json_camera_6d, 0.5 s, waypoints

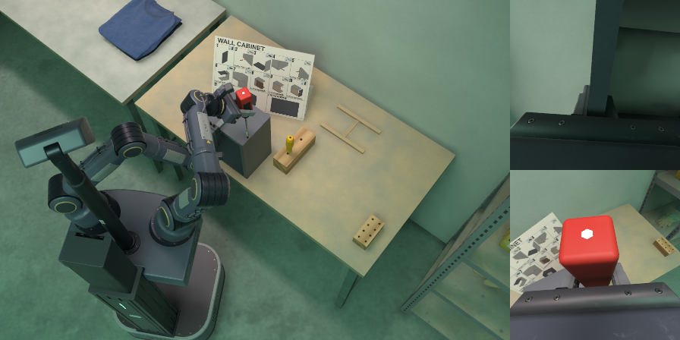R -23 -209 1739, 72 -4 69, 45 79 -42, 42. L -99 -194 1954, 64 -70 32, 4 45 89, 16. Base. Camera 1924, -4 -45 -89
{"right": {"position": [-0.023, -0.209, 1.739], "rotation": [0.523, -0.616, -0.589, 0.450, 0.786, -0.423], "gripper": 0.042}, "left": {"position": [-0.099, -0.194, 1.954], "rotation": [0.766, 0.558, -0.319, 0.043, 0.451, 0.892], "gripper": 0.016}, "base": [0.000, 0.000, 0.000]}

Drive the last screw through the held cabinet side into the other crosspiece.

{"right": {"position": [-0.022, -0.198, 1.759], "rotation": [0.524, -0.616, -0.588, 0.448, 0.787, -0.424], "gripper": 0.032}, "left": {"position": [-0.098, -0.194, 1.952], "rotation": [0.765, 0.561, -0.316, 0.036, 0.452, 0.891], "gripper": 0.000}, "base": [0.000, 0.000, 0.000]}
